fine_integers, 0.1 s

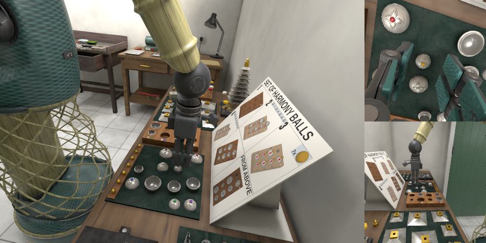R 698 -290 69, 0 0 -100, -5 -100 0, 44. Camera 705 -696 429, -4 86 -52, 99 10 8
69810,-28993,6911,-31368,802,-15,4360

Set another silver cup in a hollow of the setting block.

72175,-32676,6467,-31413,810,-87,4360
